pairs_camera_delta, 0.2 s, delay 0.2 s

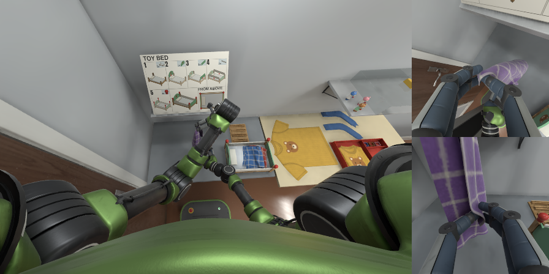R -8 69 939, -26 -66 71, 96 -24 13, 0, tips 0 -5 146, 12 5 147, -12 5 147. L -36 -50 771, -73 29 62, 60 -17 78, 0, tips 0 5 146, 12 -4 147, -12 -5 146. Base. Camera 1063, 0 -47 -88

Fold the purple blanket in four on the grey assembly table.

R: position x=+0 y=+0 z=+0 thumb thumb_x=+0 thumb_y=+18 thumb_z=-9 index index_x=+0 index_y=-14 index_z=-7 middle middle_x=+0 middle_y=-15 middle_z=-7 | L: position x=+0 y=+0 z=+0 thumb thumb_x=+0 thumb_y=-18 thumb_z=-9 index index_x=+0 index_y=+15 index_z=-8 middle middle_x=+0 middle_y=+13 middle_z=-6
